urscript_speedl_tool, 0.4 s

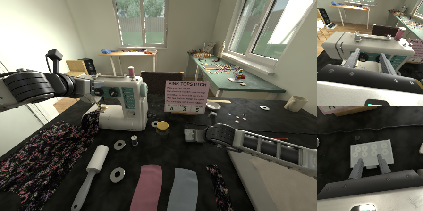R 209 439 362, -1 78 62, 100 0 1, 42. L -274 173 423, 10 33 94, 98 12 -14, 58. Base. Head 6 34. Camera 478, 0 56 83, 100 0 0

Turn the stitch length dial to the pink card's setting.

speedl(in_tool([-0.010, -0.001, 0.012, 0.00, 0.00, 0.00]), a=5) # right
rq_move(158) # right
speedl(in_tool([0.085, -0.119, 0.049, -0.34, -0.80, -0.04]), a=5) # left
rq_move(120) # left
set_base([0.000, 0.000, 0.000])
set_head([0.00, 0.00])
